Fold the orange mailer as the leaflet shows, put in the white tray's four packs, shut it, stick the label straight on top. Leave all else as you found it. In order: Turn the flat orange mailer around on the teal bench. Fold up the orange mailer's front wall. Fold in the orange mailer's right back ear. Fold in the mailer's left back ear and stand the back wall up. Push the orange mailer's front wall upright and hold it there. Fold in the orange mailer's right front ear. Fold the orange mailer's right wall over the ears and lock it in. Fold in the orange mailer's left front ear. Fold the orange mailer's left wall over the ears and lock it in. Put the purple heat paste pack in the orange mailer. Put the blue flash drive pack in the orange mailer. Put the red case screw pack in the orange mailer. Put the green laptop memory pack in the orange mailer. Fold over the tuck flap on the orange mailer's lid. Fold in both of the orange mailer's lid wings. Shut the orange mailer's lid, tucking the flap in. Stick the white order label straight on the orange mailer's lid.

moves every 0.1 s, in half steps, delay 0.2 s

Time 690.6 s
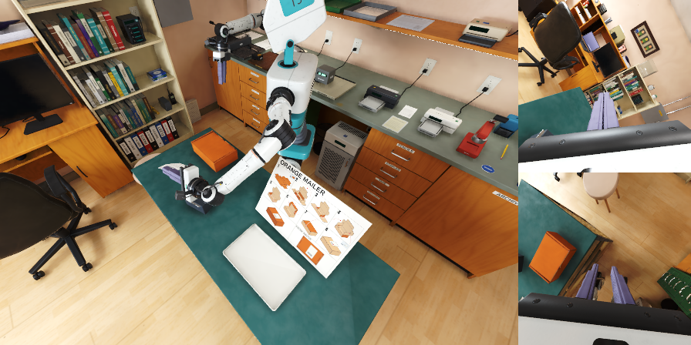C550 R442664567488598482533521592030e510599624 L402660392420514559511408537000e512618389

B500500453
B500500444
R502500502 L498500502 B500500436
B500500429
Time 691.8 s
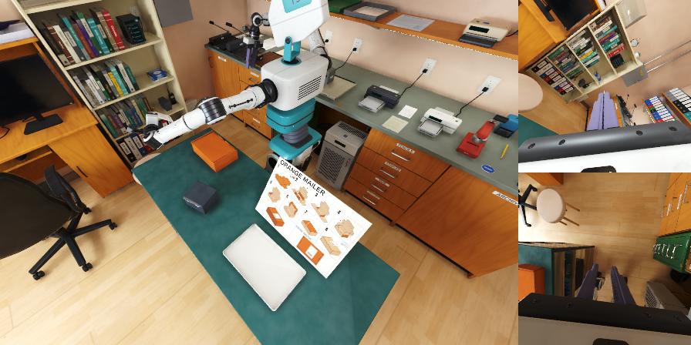C550 R487664618480598491578521559030e575599629 L358660493465514593529408525000e449618430

B500500465
R498500500 L500500496 B500500477
B500500490
R498500498 L498500496 B502500498
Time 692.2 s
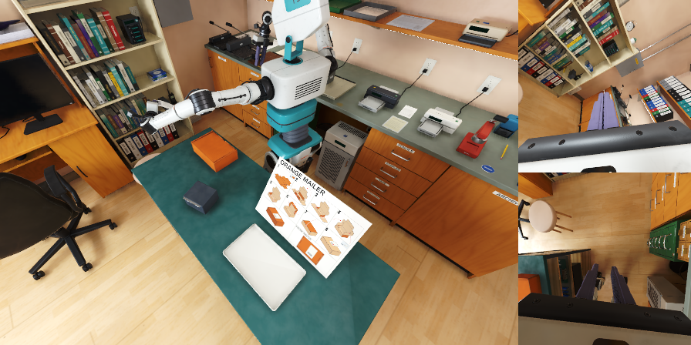C550 R499664624479598494584521550030e587599625 L356660515476514596532408522000e440618441

R498500498 B506500502
L500500500 B512500502
B519500502
B525500503
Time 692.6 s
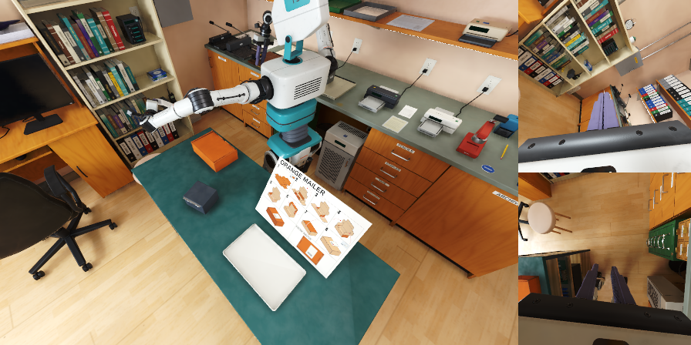C550 R497663626479598494584521550030e586599627 L355660516475514596532408522000e439618444

B530500504
B534500504
B539500505
B544500506
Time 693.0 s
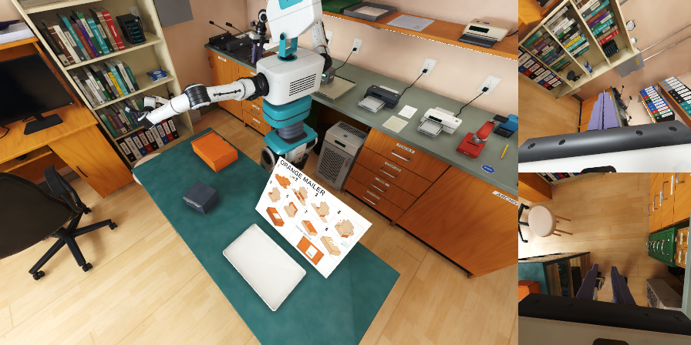C550 R489664636479598494583521551030e578599638 L348660525474514596532408522000e433618453

B549500506
B553500506
B556501507
B560501508
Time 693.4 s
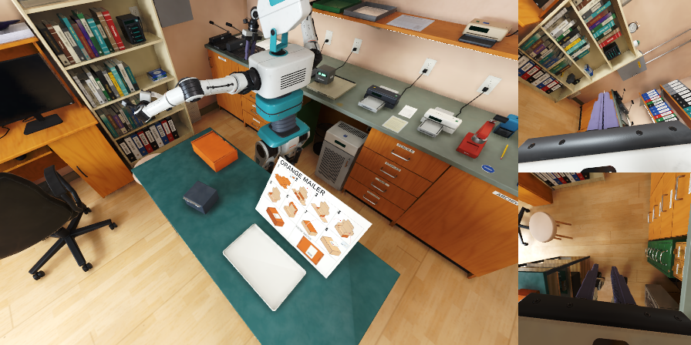C550 R476664653479598493582521552030e565599656 L337660539473514595531408523000e423618469

B563501509
B566500509
B569500509
B571500509
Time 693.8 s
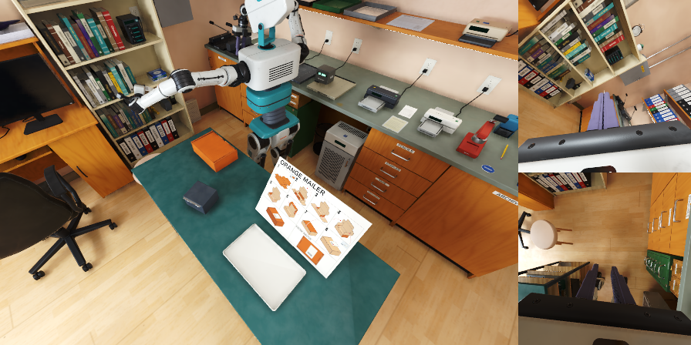C550 R457664674480598493581521555030e546599680 L322660556470514594531408524000e410618488

B572501509
B573501509
B573501509
B574501510
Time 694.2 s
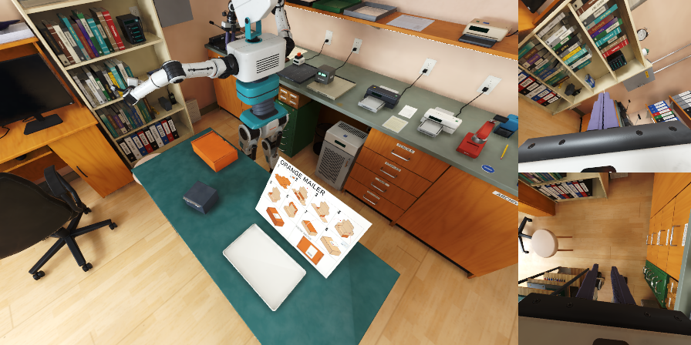C550 R436664698480598492580521557030e525599706 L304660577467514593530408525000e394618511

B574500510
B573500509
B571501509
B570501509
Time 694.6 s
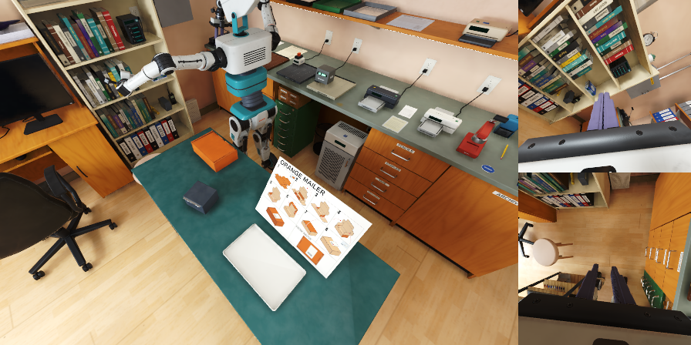C550 R411664725480598491578521559030e502599733 L283660599464514592529408526000e376618534

B568501509
B566500509
B563500508
B560500508
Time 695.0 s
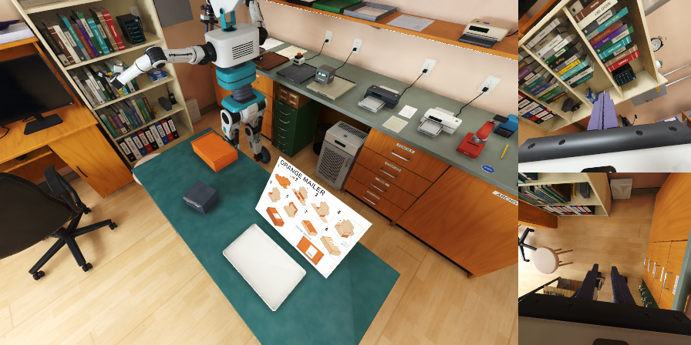C550 R392664743480598491576521561030e480599756 L267660615462514591528408526000e360618554

B556501507
B552501507
B548500506
B544500506
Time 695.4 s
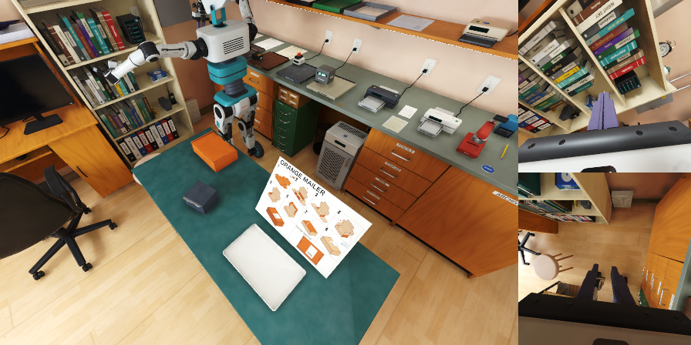C550 R373664760481598490575521563030e461599776 L251660629460514591528408527000e346618571

B539500505
B534500504
B528500504
B523500503
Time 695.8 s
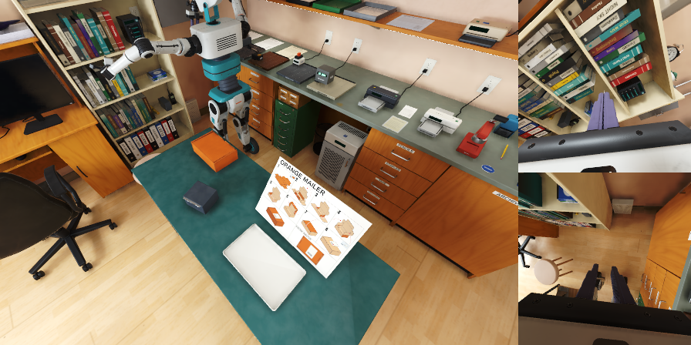C550 R360664773481598490574521564030e448599789 L240660640459514590527408527000e336618583

B518500502
B512500501
B506500501
B502500502
